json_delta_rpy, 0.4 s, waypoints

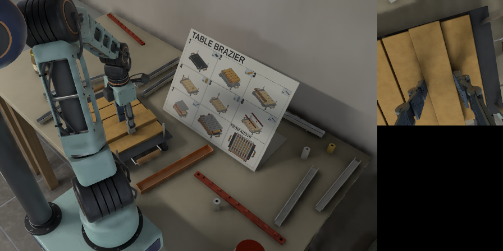R 312 297 95, 0 0 -100, -19 -98 0, 53. Base. Camera -160 -428 963, 51 47 -72, 68 -73 1

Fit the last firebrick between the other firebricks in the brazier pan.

{"arm": {"position": {"x": -0.3, "y": 0.1, "z": -4.6}, "rotation": {"roll": 0.5, "pitch": 0.2, "yaw": 0.6}, "grip": 0.30}, "base": {"forward": 0.0, "left": 0.1, "turn_left": 0.0}}
